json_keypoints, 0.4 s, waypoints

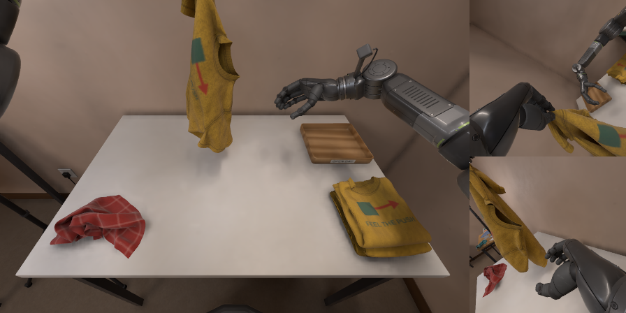R 599 -147 1041, -38 76 -53, 88 47 4, 54, tips 15 12 125, 21 81 126, 4 82 126, -13 82 122, -27 84 109. L 617 65 1322, 39 -36 -85, -3 91 -41, 0, tips 17 -40 124, 22 -53 126, 4 -46 125, -12 -47 121, -28 -49 110. Base. Head 0 42. Camera 112 -1 1349, 69 0 -72, 0 -100 0
{"right": {"points": [644.4, -237.8, 1104.8, 566.4, -164.3, 1039.2, 632.2, -129.5, 1042.3], "thumb": [14.7, 12.1, 124.9], "index": [21.1, 81.2, 125.6], "middle": [4.3, 82.0, 125.6], "ring": [-12.6, 82.5, 121.5], "little": [-27.2, 83.8, 109.2]}, "left": {"points": [570.5, 108.3, 1424.1, 616.4, 73.8, 1318.3, 617.1, 55.5, 1326.4], "thumb": [16.7, -40.3, 124.5], "index": [21.5, -53.1, 126.5], "middle": [3.7, -46.1, 125.0], "ring": [-12.4, -47.1, 121.5], "little": [-28.1, -48.6, 109.5]}, "base": [0.0, 0.0, 0.000], "head": [0.000, 0.732]}

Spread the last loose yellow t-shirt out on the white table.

{"right": {"points": [674.2, -198.8, 1104.4, 590.9, -121.8, 1050.1, 657.2, -86.8, 1050.0], "thumb": [14.9, 11.8, 124.9], "index": [21.1, 81.5, 125.6], "middle": [4.3, 82.1, 125.6], "ring": [-12.6, 82.7, 121.5], "little": [-27.2, 84.0, 109.2]}, "left": {"points": [570.8, 109.0, 1423.9, 616.6, 74.6, 1318.0, 617.3, 56.0, 1326.3], "thumb": [21.5, -80.2, 100.2], "index": [17.8, -25.7, 112.8], "middle": [4.8, -35.9, 118.1], "ring": [-12.4, -47.0, 121.5], "little": [-27.9, -49.0, 109.4]}, "base": [0.0, 0.1, 0.000], "head": [-0.003, 0.731]}
